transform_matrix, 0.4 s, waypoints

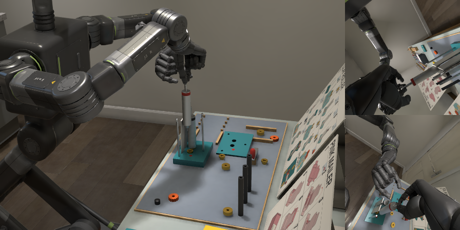R 484 -14 284, 0 2 -100, 18 98 2, 0, tips 15 36 124, 17 53 126, 7 45 63, -10 42 56, -22 42 51. L 454 23 268, 83 -54 -17, 55 84 0, 24, tips 15 -19 124, 15 -74 126, 6 -43 73, -10 -41 63, -21 -40 56. Base. Camera 895 -1253 821, -31 84 -45, 94 32 -6
right matrix: -0.984 0.176 0.003 0.484 0.176 0.984 0.017 -0.014 0.000 0.017 -1.000 0.284; gripper: 0.000; thumb: 0.015 0.036 0.124; index: 0.017 0.053 0.126; middle: 0.007 0.045 0.063; ring: -0.010 0.042 0.056; little: -0.022 0.042 0.051
left matrix: -0.142 0.545 0.826 0.454 0.094 0.838 -0.537 0.023 -0.985 0.001 -0.170 0.268; gripper: 0.024; thumb: 0.015 -0.019 0.124; index: 0.015 -0.074 0.126; middle: 0.006 -0.043 0.073; ring: -0.010 -0.041 0.063; little: -0.021 -0.040 0.056
base: 0.000 0.000 0.000

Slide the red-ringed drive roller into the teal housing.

right matrix: -0.984 0.176 0.004 0.485 0.176 0.984 0.016 -0.011 -0.001 0.016 -1.000 0.223; thumb: 0.016 0.047 0.121; index: 0.018 0.043 0.122; little: -0.021 0.041 0.051
left matrix: -0.365 0.365 0.856 0.459 0.140 0.931 -0.337 0.058 -0.920 -0.003 -0.391 0.264; gripper: 0.025; ring: -0.010 -0.041 0.065; little: -0.022 -0.040 0.059
